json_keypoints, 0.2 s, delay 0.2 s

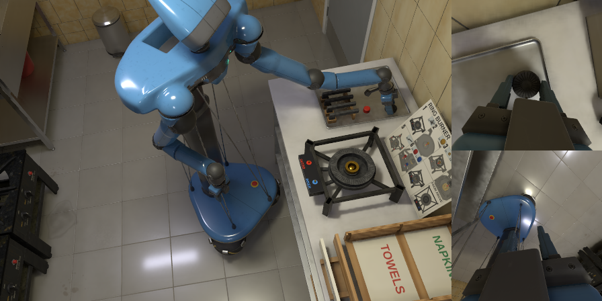R 195 -217 -16, 0 0 -100, 0 -100 0, 44. L 618 628 28, 32 11 -94, 34 -94 0, 57. Base. Camera 913 -778 1716, -41 37 -83, 79 61 -12
{"right": {"points": [195.3, -216.7, 103.5, 195.1, -184.5, -16.5, 195.3, -248.9, -16.5]}, "left": {"points": [578.8, 614.1, 140.4, 630.5, 591.4, 27.7, 604.6, 664.0, 27.5]}, "base": [0.0, 0.0, 0.000]}

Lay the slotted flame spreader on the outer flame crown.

{"right": {"points": [195.2, -216.7, 103.6, 195.1, -184.5, -16.4, 195.3, -248.8, -16.4]}, "left": {"points": [563.3, 575.4, 170.5, 612.6, 555.8, 57.8, 592.2, 619.7, 57.7]}, "base": [0.1, 0.0, 0.000]}
